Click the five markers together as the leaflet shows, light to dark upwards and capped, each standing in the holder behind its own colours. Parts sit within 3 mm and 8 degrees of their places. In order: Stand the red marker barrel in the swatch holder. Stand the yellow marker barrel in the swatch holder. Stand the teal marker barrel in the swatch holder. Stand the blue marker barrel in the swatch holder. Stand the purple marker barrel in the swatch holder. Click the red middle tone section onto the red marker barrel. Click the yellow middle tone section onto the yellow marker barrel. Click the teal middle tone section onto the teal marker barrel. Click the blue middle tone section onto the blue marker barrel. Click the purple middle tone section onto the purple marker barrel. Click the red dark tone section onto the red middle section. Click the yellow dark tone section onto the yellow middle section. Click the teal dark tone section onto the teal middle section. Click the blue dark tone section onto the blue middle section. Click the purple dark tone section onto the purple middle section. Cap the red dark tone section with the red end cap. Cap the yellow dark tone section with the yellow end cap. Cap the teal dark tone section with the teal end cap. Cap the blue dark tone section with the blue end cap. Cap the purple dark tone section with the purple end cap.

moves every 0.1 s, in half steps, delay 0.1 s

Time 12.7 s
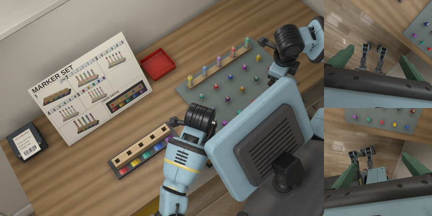C561 R560790427500600500556500583110e632762433 L495801376500600501555500583110e471778310

hold
R500496500 L500496500
R501486498e504484495 L501486498e495506512
R503472497e505470494 L503472500e493502518
R501460498e505458491 L503460500e500482513
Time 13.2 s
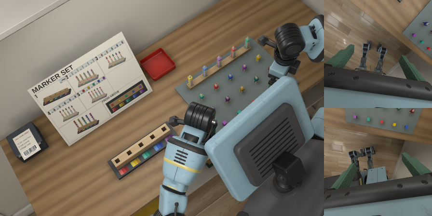C561 R560788427500600500556500583110e632761432 L495799376500600501555499583110e471778311

R500454500e503454490 L501452498e507464504
R500448500502500501500e501454490 L500448500502500501500e511454499
R500452500e502456491 L500452500e510456498
R500460500e502458494 L500460500e508460499
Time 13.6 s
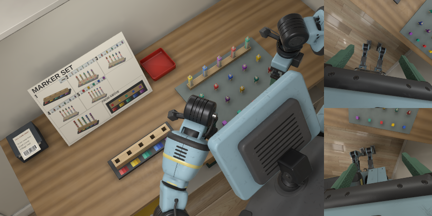C561 R561776427499600501555500583110e633749430 L495787376499600501555499583110e473769312

R500460500e501458496 L500460500e507460498
R500460500e501458496 L499460502e508458497
R500460500e501458496 L500460500e508458497
R500458500e500458494 L500458500e508458499
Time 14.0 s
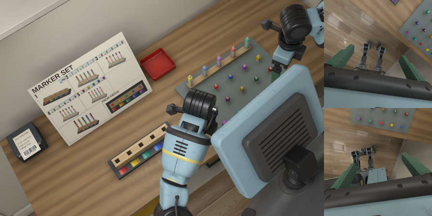C561 R561768427499600501555500583110e633742429 L495779376499600501555499583110e474762312

R500460500e500458494 L500460500e508460499
R500460500e501460496 L500462500e507460498
R499462502e501460496 L500462500e507460498
R499462502e501458496 L499462502e507460498
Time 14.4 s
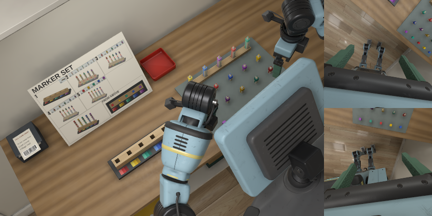C561 R561758427499600501556500583110e633730428 L495769376499600501555499583110e476751311

R499466502e500458497 L497466500e504462498
R497474500498500499500e502460501 L497474500498500499500e501466498
R497488500e500476503
hold
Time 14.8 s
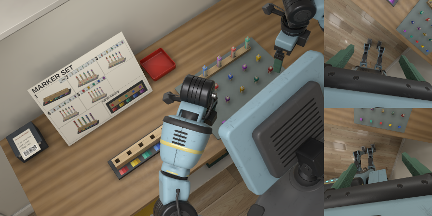C561 R560752427500600500555500583110e633723427 L495763376500600501555499583110e477745311

L499502502
hold
hold
R500498500
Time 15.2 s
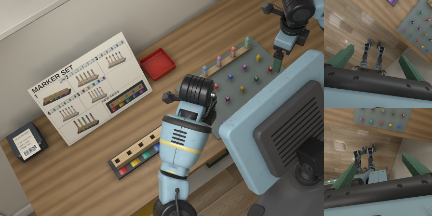C561 R560753427500600500555500583110e633723428 L495764376500600501555499583110e476745311

L496502489
L490508468e488492461
L487512460e487486447
L489508464e492484451
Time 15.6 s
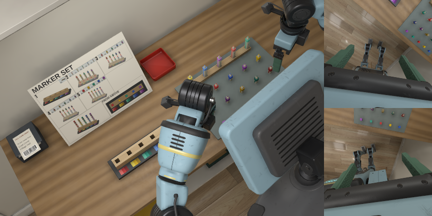C561 R560753427500600500555500583110e633723428 L493765371500600501555500583110e474743304

L494506476e497486466
L498502490
hold
hold
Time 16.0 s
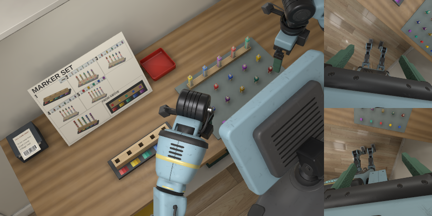C561 R560753427500600500555500583110e633723428 L492766368500600501555499583110e474742300

hold
B501501501
B503506502
B507512505
B510518507
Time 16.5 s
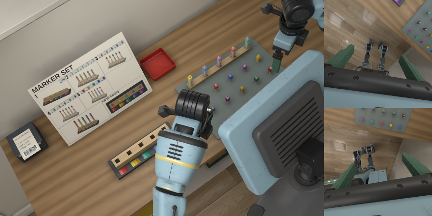C561 R559753427500600500555500583110e632723427 L491766367500600500555500584110e473742299

L493502496 B513523510
B516528511
B518531513
B519533514
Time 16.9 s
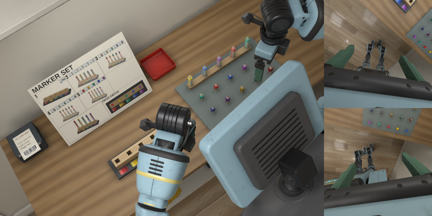C561 R544753420500600500552500585110e619723423 L478766358500600501552500585110e464742290

B519534514
B519535514
B519534514
B517531513
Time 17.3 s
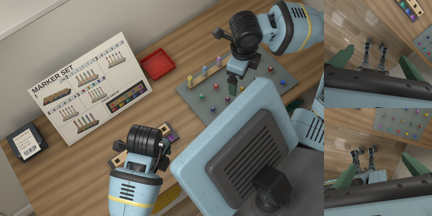C561 R524752409500600500549500587110e599723416 L461766345500600501548499588110e450742277

B516528512
B514524510
B510518507
B507512505
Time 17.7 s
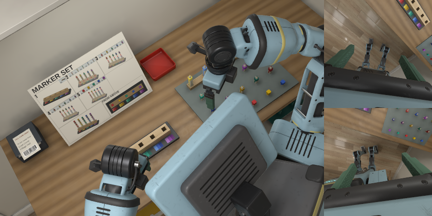C561 R509752401500600500546500589110e583723410 L448766334500600501545499589110e439742265

B504507503
hold
hold
hold
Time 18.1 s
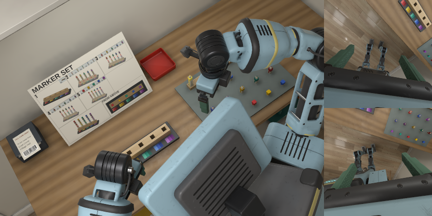C561 R506752399500600500545500589110e578723408 L445766332500600501545499589110e436742262

hold
hold
E498500
E485501
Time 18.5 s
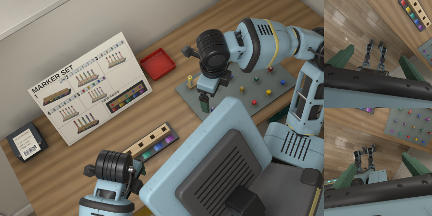C561 R506752399500600500545500589110e578723408 L445766332500600501545499589110e436742262

E466502
E454502
E460502
hold
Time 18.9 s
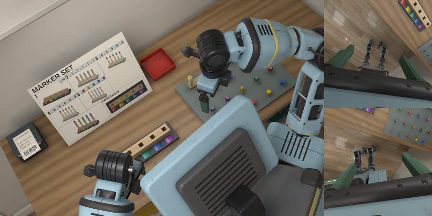C561 R506752399500600500545500589110e578723408 L445766332500600501545499589110e436742262

hold
hold
hold
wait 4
R502498507499502502500
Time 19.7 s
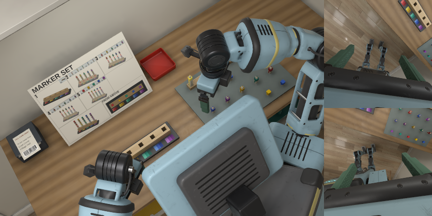C561 R506752399500600500545500589110e578723408 L445766332500600501545499589110e436742262

R504496515500504503500
R507494525501506506500e516506502
R510490534500508507500e523508502
R514488542500510510500e528512506
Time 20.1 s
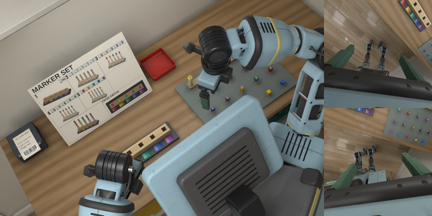C561 R507751403497600500548502588110e581724409 L445766332500600501545499589110e436742262

R518490553501514513500e532518506
R522490561499516514500e537522507
R529490569498516513500e537526510
R534492575499518514500e540528510
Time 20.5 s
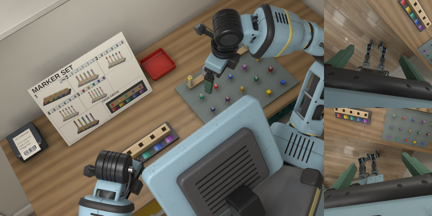C561 R511749413488599500556506583110e587727410 L445766332500600501545499589110e436742262

R540496584498520516500e543534512
R546502589498520516500e544538515
R551510592497520515500e543544516
R554518595495520514500e540548517
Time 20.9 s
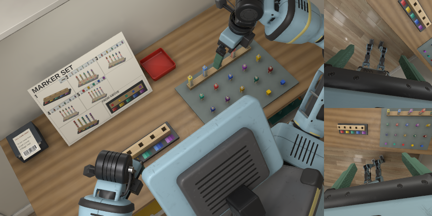C561 R520749431477597501566515574110e596735413 L445766332500600501545499589110e436742262

R556528596495522514500e539552518
R558540597495522514500e536556519
R557550594493520510500e530560520
R555562590491518508500e522562524
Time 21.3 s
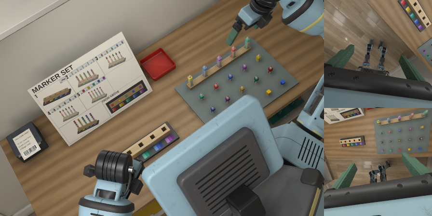C561 R533755452466594501574526562110e605747417 L445766332500600501545499589110e436742262

R548572587492518507500e517564525
R541580582492516504500e508564526
R533588576490512503500e501564528
R526592569490510500500e494562528
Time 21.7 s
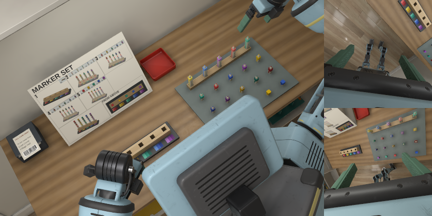C561 R543771470461592499580534550110e609761422 L445766332500600501545499589110e436742262

R517596562491508496500e487558528
R505596554492506494500e483554527
R496594549493502492500e475552527
R489590542494500491500e466546530
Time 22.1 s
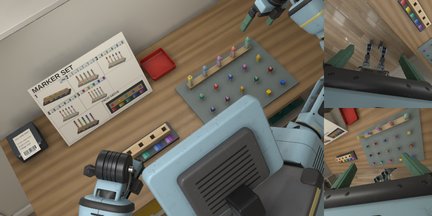C561 R547794485462592494583537542110e605777430 L445766332500600501545499589110e436741262

R484582535497498488500e463540527
R479576532499496487500e464536526
R477564528499496487500e462526522
R474556525502496487500e462516522
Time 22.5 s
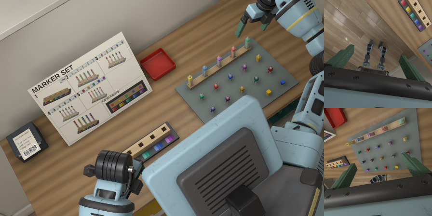C561 R544810492470595490585531543110e599784435 L445766332500600501545499589110e436742262

R473552523503494485500
R475540521503494485500
R479532519503494485500
R479522519506494485500e465500511 Le501500498
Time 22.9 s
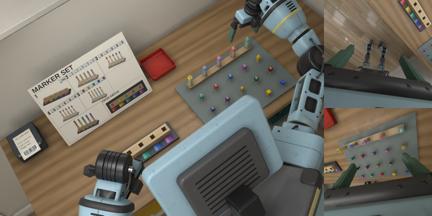C561 R538822498482598491586520548110e587788440 L445766332500600501545499589110e436742262

R481516519508494486500e468492509
R481510519509494487500
R484508515507494488500
R491506513506496489500
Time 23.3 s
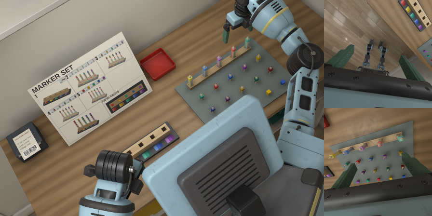C561 R534824501491599495585511552110e582787442 L445766332500600501545499589110e436741262

R492500511506496492500e482492504 Le501500498
R493498510505496494500e486490502
R495498506505498494500e489496502
R498500503e492498504
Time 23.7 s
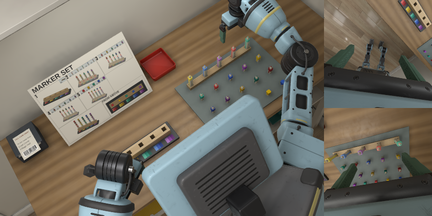C561 R532825504498600499583503555110e578785443 L445766332500600501545499589110e436741262

R498500503e496498502
hold
hold
R501526498500500500460
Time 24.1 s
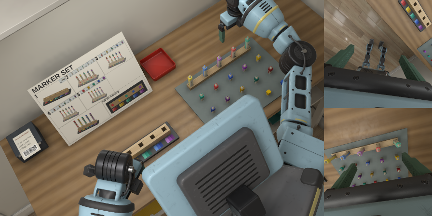C561 R532825504500600500583500555110e577785443 L445766332500600501545499589110e436741262

R501552498501498498460
R503566500501498498460
R501568498500500500460
R503554500500500500460
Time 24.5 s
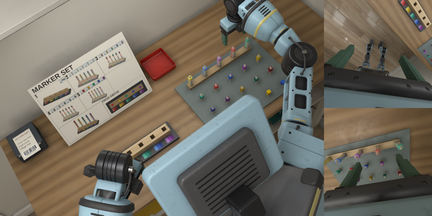C561 R532834504501600500583499556076e578787443 L445766332500600501545499589110e436741262

R501536498500498500470
hold
R500504500
hold
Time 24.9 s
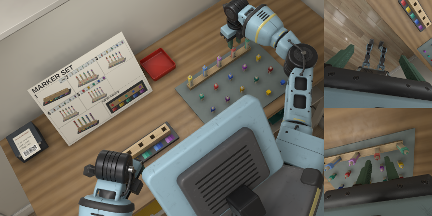C561 R532843504501600500582499557032e579789442 L445766332500600501545499589110e436741262

hold
hold
R497526500
R496550499
R497558500
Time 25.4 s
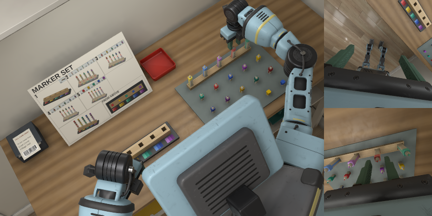C561 R532847504501600500582499557032e579789442 L445766332500600501545499589110e436741262

R500552500
R500538500
R500524500
R500512500
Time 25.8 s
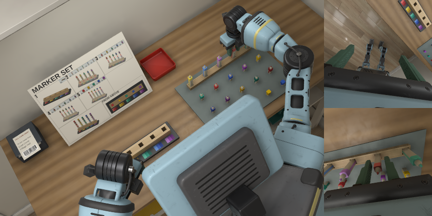C561 R532857504501600500582499557032e578792443 L445766332500600501545499589110e436741262

R500504500
hold
R500500500500500500468
hold
hold
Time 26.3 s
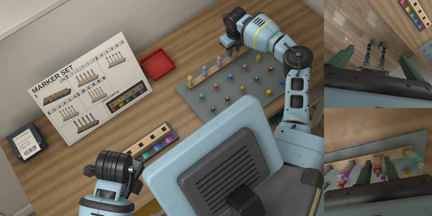C561 R532858504501600500582500557030e578792443 L445766332500600501545499589110e436741262

hold
hold
hold
R500476500
R500448500
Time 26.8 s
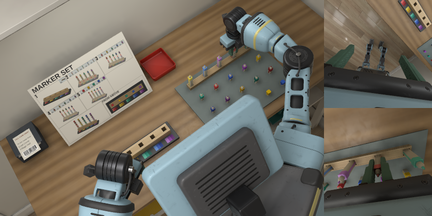C561 R532858504501600500582500557015e578792443 L445766332500600501545499589110e436741262

R498420496
R491406488
R478404479500500500500
R463410466
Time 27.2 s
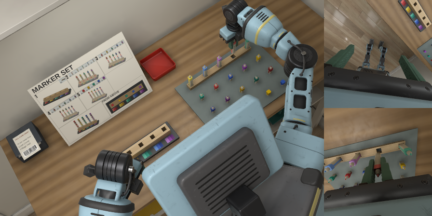C561 R531842503500600500582500557015e580789442 L445766332500600501545500589110e436741262

R448426449e489480502 Le501500498
R438446439
R431468432
R425488427
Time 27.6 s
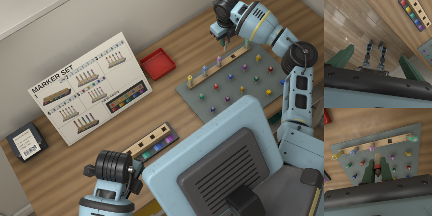C561 R520825493500600501583499556015e578786443 L445766332500600501545500589110e436741262

R423500426
R423506426
R423510426
R423510426497500500500e454496506
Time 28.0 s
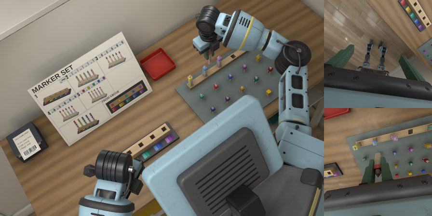C561 R501824475500600501583499556015e570785444 L445766332500600501545500589110e436741262

R425510427e450494503
R423508429e446492502
R425510427
R423510426500500500500
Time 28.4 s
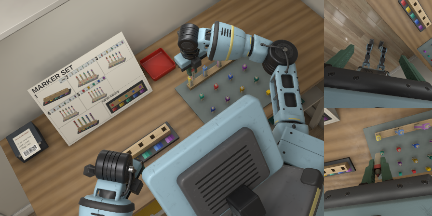C561 R484827459500600500583499556015e558784445 L445766332500600501545500589110e436741262

R423510426
R425510427
R425510427
R422510428e424494482
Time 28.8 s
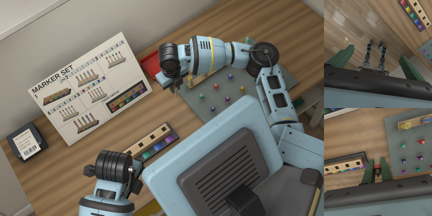C561 R469829445500600500583499556015e546784444 L445766332500600501545500589110e436741262

R422510428
R423508426500502500500
R425510427
R425510427
